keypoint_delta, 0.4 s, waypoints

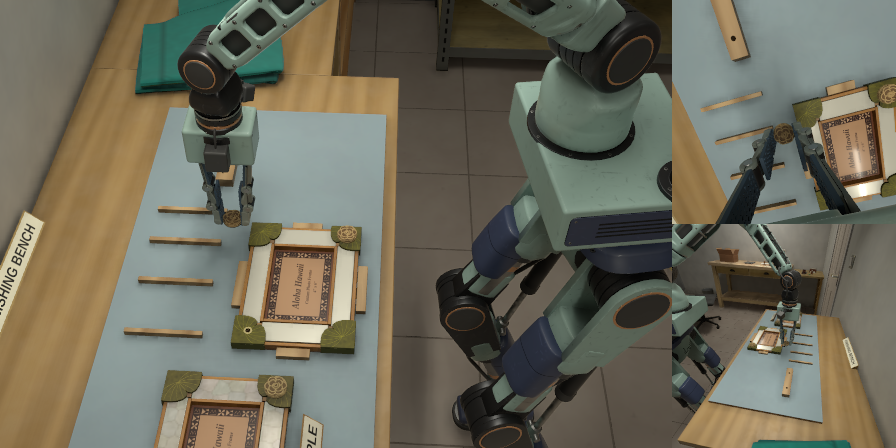R -167 949 896, -1 100 0, 100 1 -7, 27. Base. Camera 1037, -1 74 67, 100 1 0

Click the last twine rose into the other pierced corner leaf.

R525500363509501498492501499 B500500500
